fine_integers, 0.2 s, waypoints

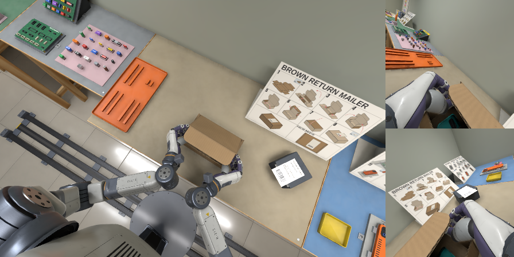R 504 -55 913, 83 34 -44, 40 -91 6, 0, tips 16 40 124, 22 55 125, 4 53 126, -12 48 121, -28 50 109. L 488 153 915, 88 -21 -43, -26 -96 -5, 0, tips 15 -39 124, 21 -56 126, 4 -53 125, -12 -48 121, -27 -50 109. Base. Camera 303 17 1645, 26 17 -95, 60 -80 2
50370,-5478,91349,-24664,-5609,-15596,0,1557,3960,12427,2173,5544,12543,401,5283,12612,-1241,4767,12113,-2778,5029,10940,48801,15316,91539,25544,-3810,16182,3,1508,-3936,12378,2080,-5612,12605,405,-5266,12534,-1215,-4767,12094,-2728,-4975,10924,0,0,0

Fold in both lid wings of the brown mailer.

50364,-5331,91291,-24561,-5910,-15380,0,1535,4763,12177,2088,4957,12323,414,4949,12473,-1231,4704,12144,-2782,5023,10940,48765,15185,91322,25592,-3880,16062,0,1403,-4837,12034,1998,-4487,12189,426,-4947,12379,-1212,-4748,12085,-2735,-4969,10924,-1,11,-1
